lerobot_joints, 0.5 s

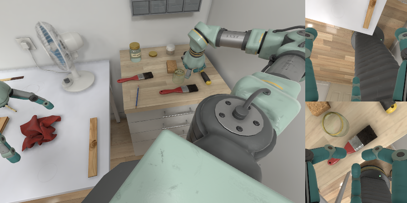R joints 90 109 -100 108 -138 87 1, 260 -677 144, 13 -31 -94, -91 35 -24, 28, tips 0 -27 133, 17 10 133, -17 10 133. L joints 104 8 -86 92 -116 117 -44, 451 -41 306, 0 0 -100, 0 -100 0, 142, tips 0 82 147, 71 -41 147, -71 -41 147. Torso joints 467. Camera 69 -68 630, 37 -54 -76, -82 -57 0
{"right_j1.pos": 90.2, "right_j2.pos": 108.5, "right_j3.pos": -100.2, "right_j4.pos": 108.3, "right_j5.pos": -137.6, "right_j6.pos": 87.4, "right_j7.pos": 1.5, "right_grip.pos": 20, "right_thumb_x.pos": 0.0, "right_thumb_y.pos": -27.3, "right_thumb_z.pos": 133.2, "right_index_x.pos": 16.9, "right_index_y.pos": 9.8, "right_index_z.pos": 132.9, "right_middle_x.pos": -16.8, "right_middle_y.pos": 9.5, "right_middle_z.pos": 133.0, "left_j1.pos": 103.6, "left_j2.pos": 7.6, "left_j3.pos": -85.8, "left_j4.pos": 91.8, "left_j5.pos": -115.7, "left_j6.pos": 117.2, "left_j7.pos": -43.9, "left_grip.pos": 100, "left_thumb_x.pos": 0.0, "left_thumb_y.pos": 82.0, "left_thumb_z.pos": 146.6, "left_index_x.pos": 71.1, "left_index_y.pos": -41.0, "left_index_z.pos": 146.5, "left_middle_x.pos": -71.1, "left_middle_y.pos": -41.0, "left_middle_z.pos": 146.5, "t1.pos": 467.3}

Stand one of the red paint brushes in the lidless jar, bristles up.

{"right_j1.pos": 100.9, "right_j2.pos": 107.0, "right_j3.pos": -127.9, "right_j4.pos": 99.3, "right_j5.pos": -128.4, "right_j6.pos": 60.1, "right_j7.pos": 31.0, "right_grip.pos": 14, "right_thumb_x.pos": 0.0, "right_thumb_y.pos": -19.3, "right_thumb_z.pos": 132.4, "right_index_x.pos": 14.3, "right_index_y.pos": 8.8, "right_index_z.pos": 133.0, "right_middle_x.pos": -15.1, "right_middle_y.pos": 8.9, "right_middle_z.pos": 133.0, "left_j1.pos": 103.5, "left_j2.pos": 7.7, "left_j3.pos": -85.8, "left_j4.pos": 91.7, "left_j5.pos": -115.7, "left_j6.pos": 117.2, "left_j7.pos": -44.0, "left_grip.pos": 100, "left_thumb_x.pos": 0.0, "left_thumb_y.pos": 82.0, "left_thumb_z.pos": 146.6, "left_index_x.pos": 71.1, "left_index_y.pos": -41.0, "left_index_z.pos": 146.5, "left_middle_x.pos": -71.1, "left_middle_y.pos": -41.0, "left_middle_z.pos": 146.5, "t1.pos": 467.7}
